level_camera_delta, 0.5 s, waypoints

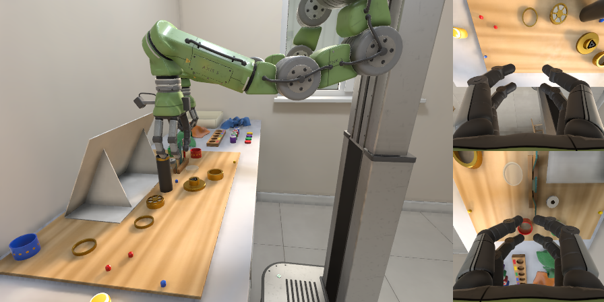R -189 280 1093, 0 100 0, -99 0 15, 16, tips 18 -16 147, 18 16 146, -18 16 146, -18 -16 146. L -137 210 593, 0 100 0, 17 0 98, 43, tips 19 30 146, 18 -30 147, -18 -30 147, -18 30 146. Base. Camera 1260, -1 34 94, 100 2 0

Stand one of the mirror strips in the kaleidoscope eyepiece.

R484535503500500500499t500501500i500499500m500499500r500501500 L500500500500500500501t500500500m500500500r500501500 B500500500
